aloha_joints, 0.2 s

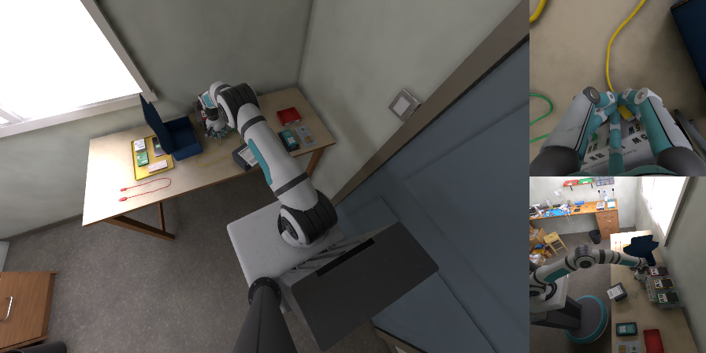R joints -7 66 62 0 52 13, 744 89 877, 2 0 -100, 100 -9 2, 17, tips 0 -12 145, 10 -3 144, 15 12 144, -14 11 144, -9 -2 144. Torso joints 766. Base. Camera 0 159 1692, 41 -21 -89, -44 -90 0
[-0.128, 1.144, 1.077, 0.000, 0.899, 0.223, 0.11, 0.000, -0.012, 0.145, 0.010, -0.003, 0.144, 0.015, 0.012, 0.144, -0.014, 0.011, 0.144, -0.009, -0.002, 0.144, 0.766, 0.000, 0.000, 0.000]

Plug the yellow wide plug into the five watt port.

[-0.132, 1.112, 1.157, -0.016, 0.781, 0.237, 0.01, 0.000, -0.010, 0.144, 0.009, -0.003, 0.143, 0.009, 0.012, 0.143, -0.010, 0.014, 0.144, -0.007, -0.003, 0.143, 0.765, 0.000, 0.000, 0.000]
